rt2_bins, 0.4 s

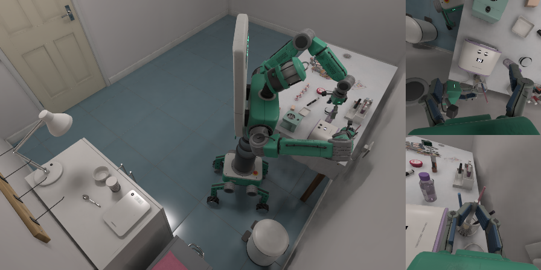R 637 54 107, 59 72 -35, 78 -62 4, 12. L 466 86 227, 0 0 -100, 0 100 0, 116. Base. Camera -149 -1081 1300, -11 62 -78, 99 15 -1

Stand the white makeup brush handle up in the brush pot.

0 128 128 126 128 128 128 197 128 128 128 128 128 128 0 128 128 128
